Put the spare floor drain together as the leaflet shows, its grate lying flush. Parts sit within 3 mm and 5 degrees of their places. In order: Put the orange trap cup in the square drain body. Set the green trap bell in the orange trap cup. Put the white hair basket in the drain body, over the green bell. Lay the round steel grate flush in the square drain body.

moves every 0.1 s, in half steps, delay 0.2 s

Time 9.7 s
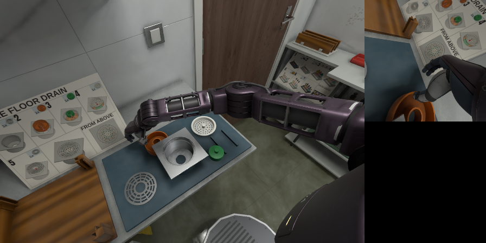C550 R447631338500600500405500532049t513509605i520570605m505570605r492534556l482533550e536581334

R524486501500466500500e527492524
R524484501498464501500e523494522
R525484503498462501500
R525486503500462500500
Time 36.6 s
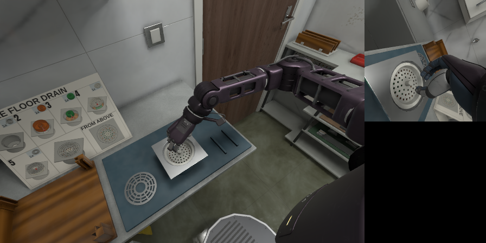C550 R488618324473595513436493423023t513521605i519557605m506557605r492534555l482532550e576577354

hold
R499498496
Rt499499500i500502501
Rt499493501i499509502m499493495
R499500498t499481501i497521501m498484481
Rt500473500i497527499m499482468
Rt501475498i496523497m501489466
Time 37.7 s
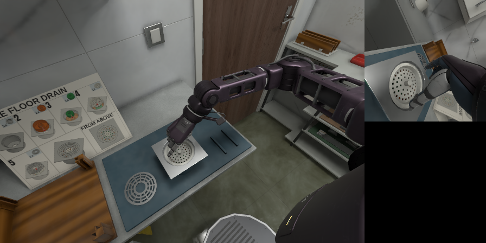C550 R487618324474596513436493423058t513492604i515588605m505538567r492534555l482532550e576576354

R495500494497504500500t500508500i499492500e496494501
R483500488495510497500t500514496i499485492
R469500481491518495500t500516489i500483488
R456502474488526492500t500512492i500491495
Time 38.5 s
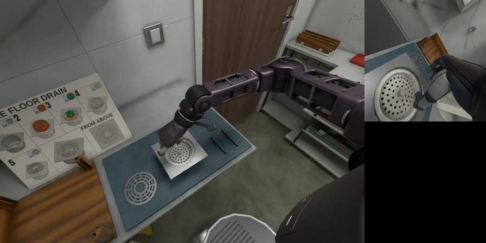C550 R478619319482598508423490437033t513508597i513571598m505537562r492534555l482533549e564577352

R442504467484534490500t500499499i500502500m501500500r499500500l500500501
R442504467481536490500t500501500i500498499m501500500r500500499l500499500
R442506467483536488500t500495498i499504498m500500502r500500502
R441512466483536488500t500499500i500500499m499500500r500500501
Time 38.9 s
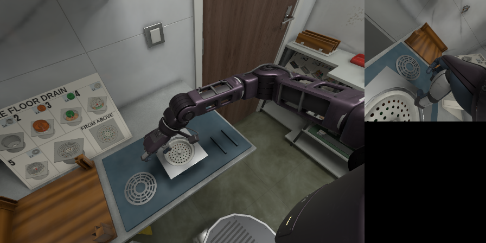C550 R469620313489599500411491455027t513512594i514566594m505537561r492534554l482533549e556578348

R436526462484534490500t499498499i499503499m499500501r500500501l501500500
R431546460484534490500t500499499
R431564460485532491500e437530435
R436576462486526493500t500500499e443532430
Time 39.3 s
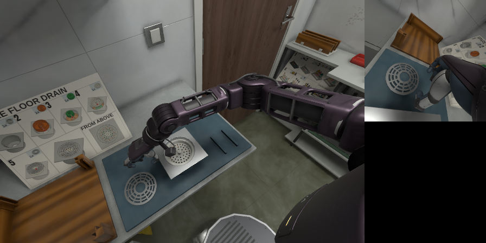C550 R457622307496599490402494479031t513509593i513569593m505537562r492534555l482532550e544581340

R445574468491520495500
R457564473492516496500
R473544483496512498500
R488522492
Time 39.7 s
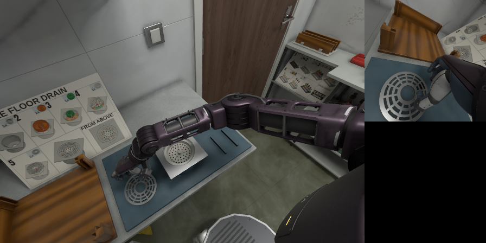C550 R444637299500598480400499498032t513509592i512570592m505537563r492534555l482533550e531588324

hold
hold
hold
R502508499
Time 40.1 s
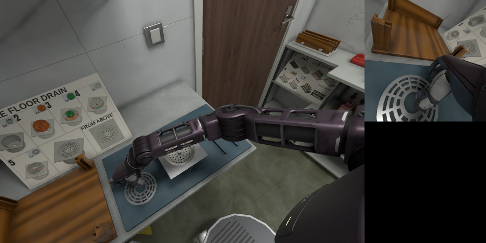C550 R441642297500598479400500503032t513509592i512570592m505537563r492534555l482533550e529589321

R502518499
R502522499500498500500
R502520499
R502516499
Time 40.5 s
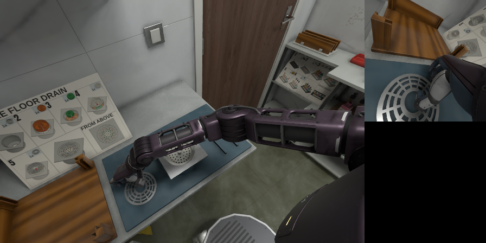C550 R441644298499598479400500502032t513509592i512570592m505537563r492534555l482533550e530591321

R502514499
hold
R502504499
Rt500503499i501494499
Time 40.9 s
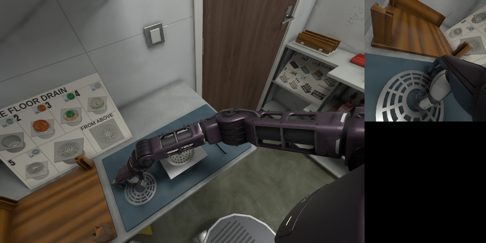C550 R441647298500598479400500502032t513509592i512570592m505537563r492534555l482533550e530592320

Rt501508500i501496500
Rt500508499i501492498m500500498r500500499l500500499
R499502498t501517496i502485495m501500497r500500497l500500498
Rt501520494i503480492
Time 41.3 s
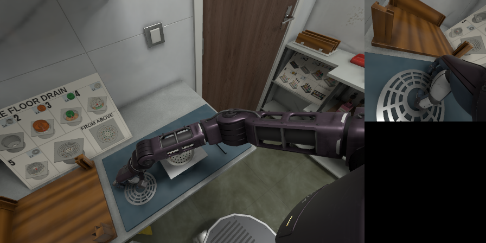C550 R442647298500598479400500502025t513513591i513566592m505537562r492534555l482533550e530592320

Rt501518495i502485494m500500497l501500498
Rt502519494i503483493m500500497r500500498l501500498
Rr500500498
Rt501519493m500500497r500500498l500500498
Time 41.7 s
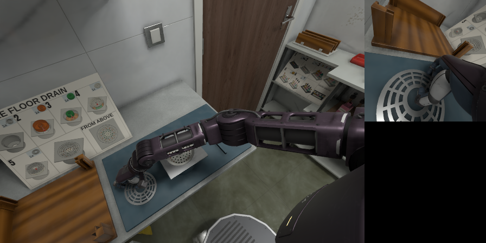C550 R442647298500598479400500502022t514516591i514563591m505537559r492534553l483533547e530592319

Rr500500498l500500498
hold
Rm500500498r500500498l500501498
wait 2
R499498498501500502500m500501498r500501499l500501499
R499496498501500504500
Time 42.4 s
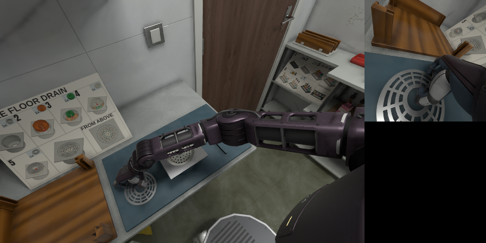C550 R442647298500598479400500502022t514516591i514563591m505537554r492533549l482534544e530592319

R499492498501500507500t501517494i503484494
R502488499500500513500t501512496i502489496r500501499l500501499
R504482499501500517500t500508498i501492498
R506478498501500523500
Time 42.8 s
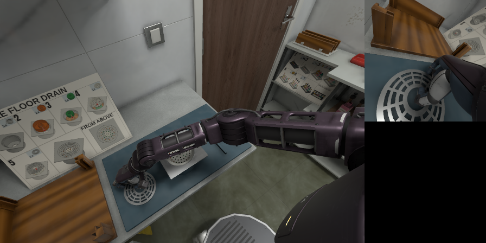C550 R441646298497598479400497502022t514516591i514563591m505538553r492534548l482534543e530592320

R509476498502500527500r499501499
R509474498500500531500
R510472497500500531500
R513470497499500534500t500509497i501491497r500501500
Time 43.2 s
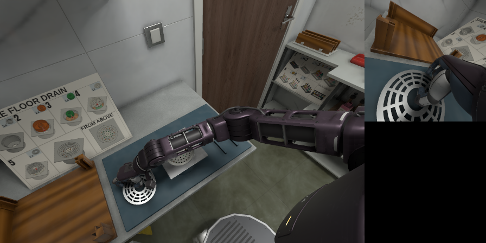C550 R442642298481596480402481502022t514516591i514563591m505538553r492535547l482535542e536595325

R513470497499500534500t501511496i502490496
R514472499500500531500t501514495i502488495
R509470498500500518500t501516495i502486495
R506464498501500507500t501518494i502485494e507494512
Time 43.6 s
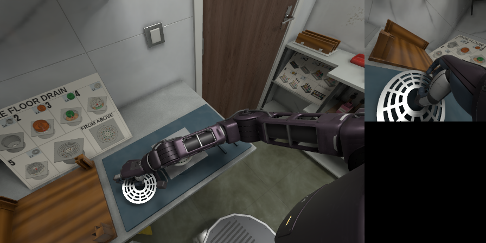C550 R443637298460589480409459502022t514515591i514563591m505538553r491536547l482535542e545602327

R500450497t501519493i503483493
R503438500
R511426507t502521491i504481492
R523422515500502500500
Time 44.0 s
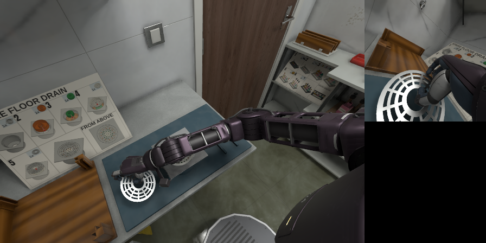C550 R444629298455587480411454502022t514516591i514563591m505538553r492536547l482535542e548603329

R541432528499504498500
R556448540498506494500t501520492i501482493
R567468551497508490500t500519492i500483493
R571488555497508487500e562476547
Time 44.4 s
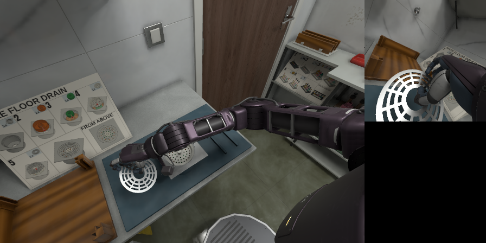C550 R451614303455587481411455504022t515516592i516563592m505538553r492536547l482535542e553597337

R574504559496508485500t500518493e567476544
R571510558496508483500t501518493i503484494
R570516557496508480500
R566518552496508480500
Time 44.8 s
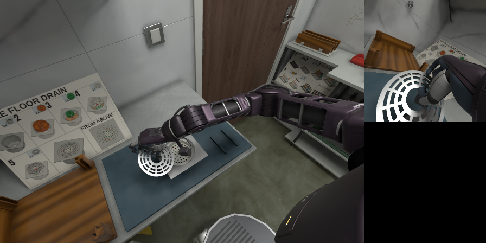C550 R463613313461590481408462509022t514516592i514563592m505538553r492536547l482535542e562594344

R550522539495506475500t501517493
R529524526496502473500
R513526513496500473500
R505524506497500474500
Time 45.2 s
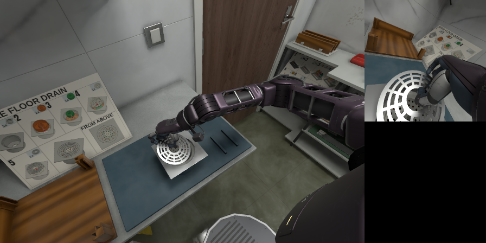C550 R475617323473594479404476515022t514516592i514562592m505538553r492536547l482535542e573590349

R503520503498500478500
R501514502497500484500
hold
R502502499
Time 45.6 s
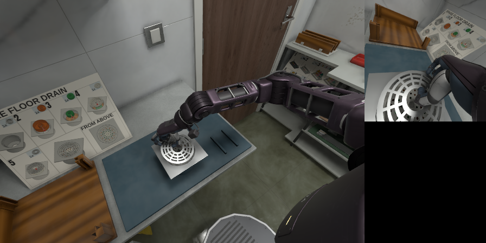C550 R477622324489597477401492515022t514516592i514562592m505538553r492536547l482535542e570586350

R500498497502500499500
hold
hold
R499502496499500498500
R499508496496500498500
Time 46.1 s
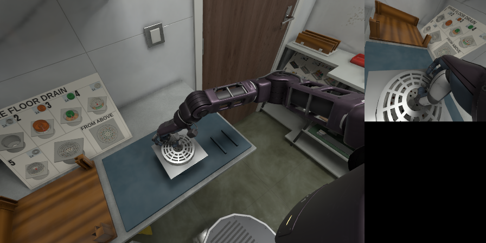C550 R477623325491597477401494515022t514516592i514562592m505538553r492536547l482535542e569586350

R499510498495500497500
R499510498495500497500
R499510498495500497500
R499512496495500497500
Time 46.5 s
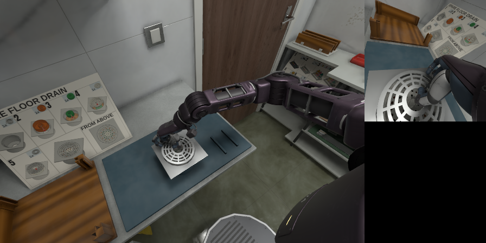C550 R477624325492596474401496515022t514516592i514562592m505538553r492536547l482535542e569587350

R499510496
R500508497
R502504496
R503502497
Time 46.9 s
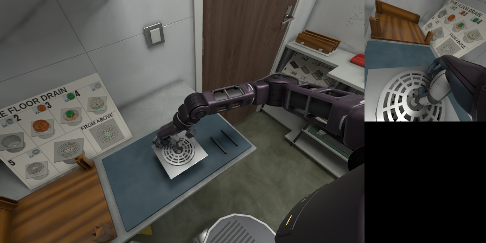C550 R477627325494596471401498515022t514516592i514562592m505538553r492536547l482535542e569588349

R503502497500500497500
R500504497501500494500
R499502496501500494500
hold
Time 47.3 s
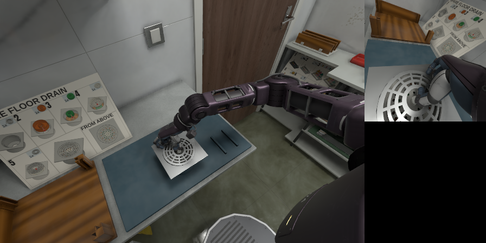C550 R478628325495596471401499516022t514516592i514563592m505538553r492536547l482535542e569588349

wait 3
Rt501509497i501492497
Rt500501500i500499500
Rt500498500i500502500
Rt499495500i499505500
R499500498t498493500i499507500m500499502r500500501l500499501
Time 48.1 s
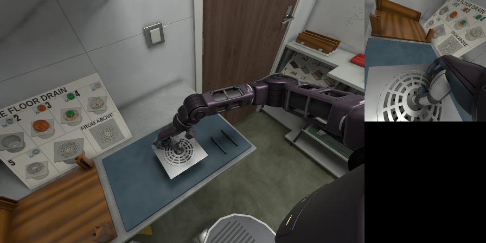C550 R478628324496596472401501515022t514516592i514563592m505538553r492536547l482535542e568588349

Rt499495500i499505500m500499506r500500503l500499503
Rt499498499m500498506r500499503l501498505
Rt500500499i499502500m500499506r500498506l500499504
R500492497m500500504r500499503
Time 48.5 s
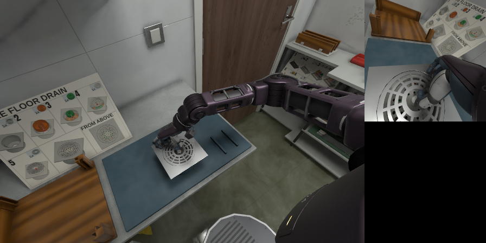C550 R478628325496596472401501515030t512510592i514568592m505537555r492536548l482535543e568588349

R500478497t501500500m500501503r500500503l500500501
R502458496501500504500t501494506i500506507m500501502r500500502l500500501
R508444494505500512500t500493508i500505507e519478513
R515438490509500521500t500494506i500505506m500500501l500500501e533480515
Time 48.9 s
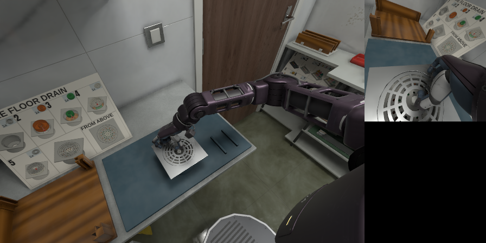C550 R478627325496596472401501516030t512510591i513569592m505536561r492535553l481533547e568587349

R521434488513500528500t500497503i500502502r500499501l501500501
R523438487513500531500r500499501l501499502
R521444488511500530500t500499500
R517454489510498525500l500500501
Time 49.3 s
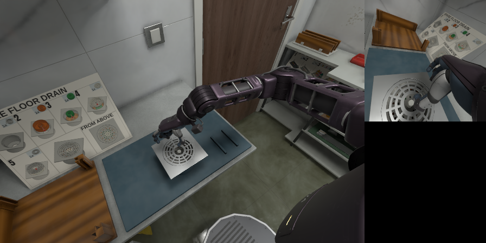C550 R480615324484596477402488515041t513503598i512576599m505537562r492534554l482533548e573583352

R512466490508498519500
R508478494505500512500
hold
hold
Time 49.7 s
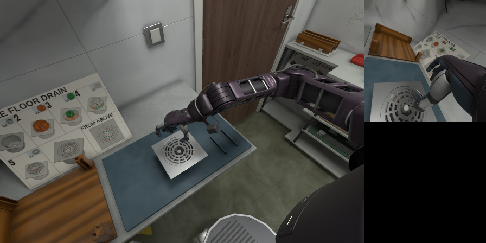C550 R483606322468593483406470513042t513502598i512576599m505537562r492534555l482533550e580584352

hold
hold
R500500497
hold
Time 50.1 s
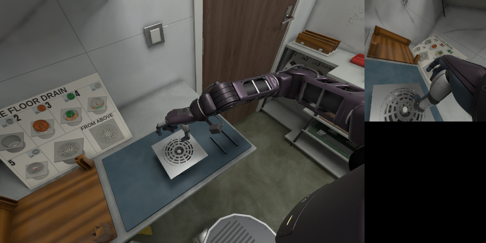C550 R484604322466593484406468513042t513502598i512576599m505537562r492534555l482533550e581584352

hold
hold
hold
hold
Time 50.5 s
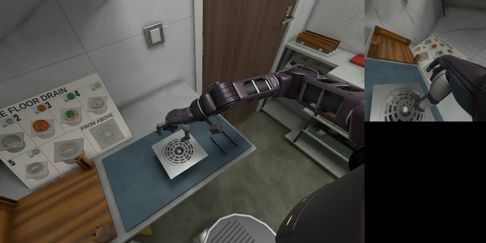C550 R484604322466593484406468513042t513502598i512576599m505537562r492534555l482533550e581584352

hold
hold
hold
hold
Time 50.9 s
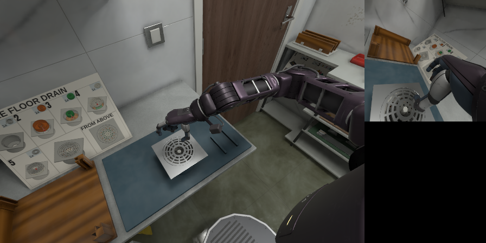C550 R484604322466593484406468513042t513502598i512576599m505537562r492534555l482533550e581584352

done
